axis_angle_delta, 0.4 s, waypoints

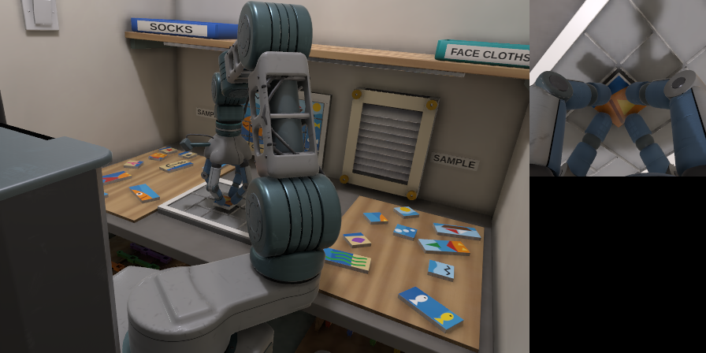R 461 190 51, 0 0 -100, 100 -1 0, 28, tips 0 -23 155, 24 0 155, 0 24 155, -22 0 155. Base. Camera -268 -282 455, 83 42 -37, 47 -88 6

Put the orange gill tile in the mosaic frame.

position: 0.0 -0.1 -0.5; rotation: 0.39 -0.87 -0.31 0.4; gripper: 1.3; thumb: 0.0 0.9 -0.4; index: -1.6 0.0 -0.8; middle: 0.0 -1.5 -0.7; ring: 1.7 0.0 -0.9
base: 0.0 0.0 0.0
